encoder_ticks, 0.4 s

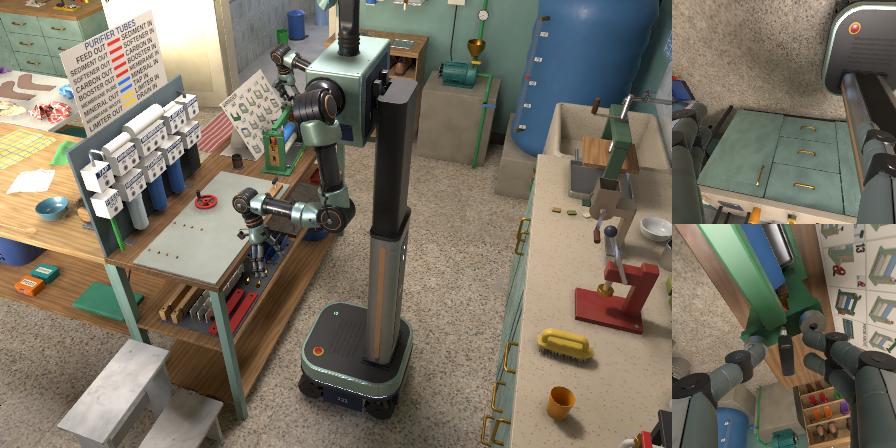R joints 27 37 75 19 -102 5, 519 -560 249, 0 -26 -97, 95 -29 8, 33, tips 0 -25 146, 12 24 146, -12 25 146. L joints -20 8 109 -1 -111 90, 224 312 77, -36 17 -92, -5 -99 -16, 126, tips 0 75 145, 12 -74 147, -12 -74 147. Torso joints 934. Base. Camera -439 1479 1293, 27 -74 -62, -94 -34 -1
2355,2474,2902,2266,889,2101,33,0,-25,146,12,24,146,-12,25,146,1825,2144,3291,2034,784,3070,126,0,75,145,12,-74,147,-12,-74,147,934,0,0,2048

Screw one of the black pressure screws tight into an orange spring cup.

2399,2466,2844,2286,893,2068,36,0,-28,146,12,26,146,-12,26,147,1826,2144,3289,2034,784,3070,126,0,75,145,12,-74,147,-12,-74,147,934,0,0,2048
